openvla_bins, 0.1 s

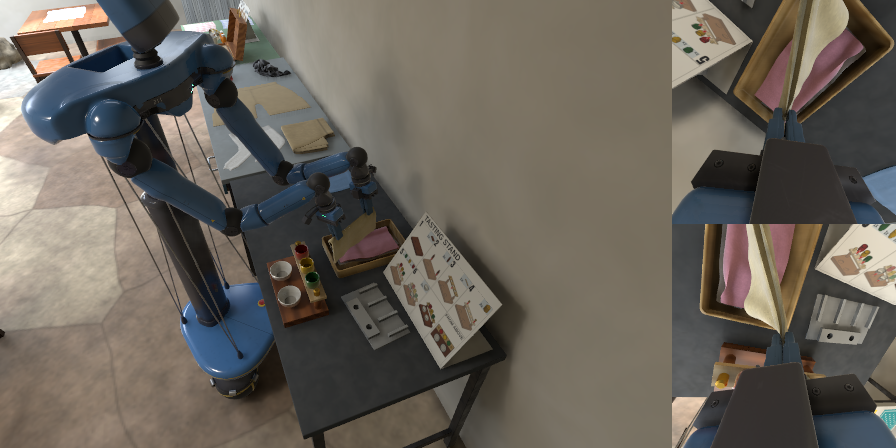R 6 39 1442, 28 76 59, 71 24 -66, 5. L 121 -51 1534, 21 82 53, -71 -24 66, 7. Base. Camera 2015, -3 -73 -68

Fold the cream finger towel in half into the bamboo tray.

128 128 128 128 128 128 0 128 128 128 128 128 128 15 128 128 128
